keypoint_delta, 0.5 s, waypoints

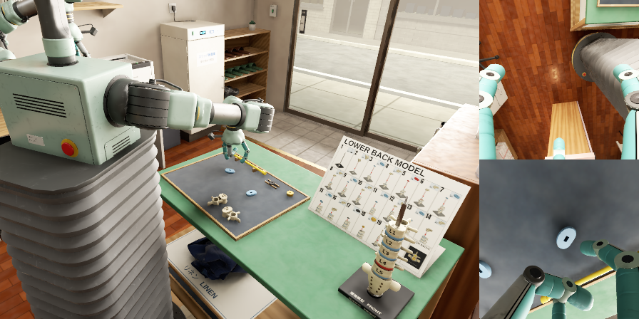R -6 705 1235, 0 100 1, 40 -1 92, 55, tips 0 28 102, 34 19 147, -34 20 147. L -580 324 1208, 0 100 0, 94 0 -34, 142, tips 0 82 147, 71 -41 147, -71 -41 147. Base. Camera 778, 2 49 87, 100 -3 0

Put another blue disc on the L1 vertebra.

R486524514498500496502500504t500500499i501500501m500500500 L499500499500499501500499501 B500500500
